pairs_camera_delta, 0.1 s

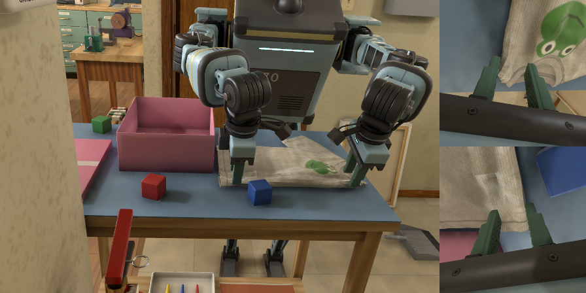R 36 57 811, -7 76 64, 4 65 -76, 33. L 302 65 830, -7 73 68, -4 -68 73, 33. Base. Camera 434, 5 -90 -43

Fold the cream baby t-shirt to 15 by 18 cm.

R: position x=+1 y=-13 z=-8 rotation rx=-3.5 ry=-0.1 rz=-0.3 grip=+4 | L: position x=+1 y=-11 z=-7 rotation rx=-3.5 ry=-0.1 rz=-0.3 grip=+3 | base forward=+0 left=+0 turn_left=+0.0
